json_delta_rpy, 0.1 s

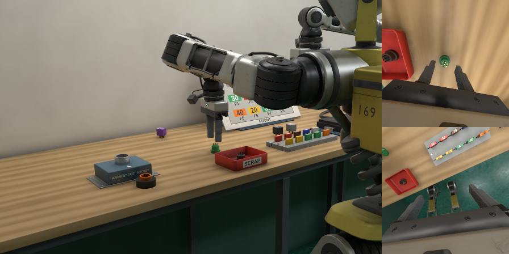R 369 -101 215, 0 0 -100, 0 -100 0, 110. L 532 142 56, 0 0 -100, 100 0 0, 48. Base. Camera -717 716 407, 91 -36 -23, -37 -93 -3

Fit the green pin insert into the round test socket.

{"left": {"position": {"x": -0.8, "y": -0.7, "z": -5.1}, "rotation": {"roll": 0.0, "pitch": 0.1, "yaw": -0.4}}}
